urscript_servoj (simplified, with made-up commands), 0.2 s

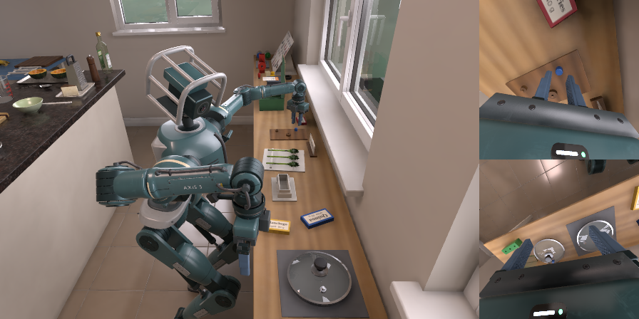R joints 8 127 3 94 128 -98 5, 339 -466 277, 0 0 -100, 0 100 0, 110. L joints 94 82 -90 61 88 -94 -139, 386 657 59, -1 0 -100, 88 -48 -1, 29. Torso joints 246. Base. Camera 445 -974 859, -20 82 -54, 98 21 -4
right: servoj([0.1406, 2.2192, 0.0521, 1.6361, 2.2331, -1.7125, 0.0837])
right: rq_move(0)
left: servoj([1.6436, 1.4279, -1.5683, 1.0709, 1.5419, -1.6470, -2.4342])
left: rq_move(188)
set_torso([0.246])
set_base([0.000, 0.000, 0.0000])

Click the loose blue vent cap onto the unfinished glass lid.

left: servoj([1.6288, 1.4318, -1.5721, 1.0784, 1.5493, -1.6303, -2.4300])
set_base([0.000, 0.000, -0.0001])
